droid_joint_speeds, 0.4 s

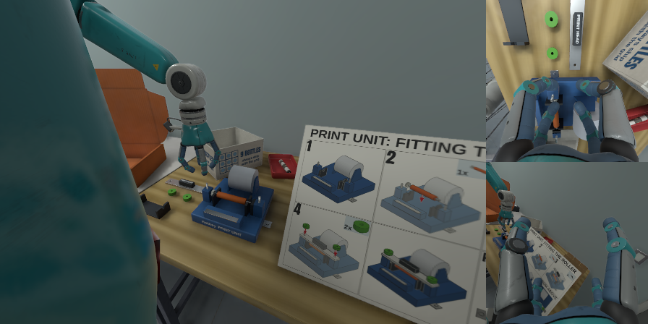R joints 25 45 0 126 -84 52 -89, 430 -166 422, 40 91 -7, 85 -39 -36, 126, tips 0 -73 123, 72 0 123, 0 72 123, -72 0 123. L joints 8 103 -38 129 -102 57 117, 270 464 114, 4 2 -100, 23 97 3, 40, tips 0 27 123, 27 0 123, 0 -27 123, -26 0 123. Torso joints 550. Base. Head 54 27. Camera 129 74 334, 52 72 -46, 81 -59 0

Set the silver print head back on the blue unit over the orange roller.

[0.00, 0.00, 0.00, 0.00, 0.00, 0.00, 0.00, 0.00, 0.000, 0.000, 0.000, 0.000, 0.000, 0.000, 0.000, 0.000, 0.000, 0.000, 0.000, 0.000, -0.27, 0.23, -0.20, -0.50, 0.49, -0.52, -0.84, 0.68, 0.000, 0.000, 0.000, 0.000, 0.000, 0.000, 0.000, 0.000, 0.000, 0.000, 0.000, 0.000, 0.000, 0.000, 0.000, 0.000, 0.00, 0.00]
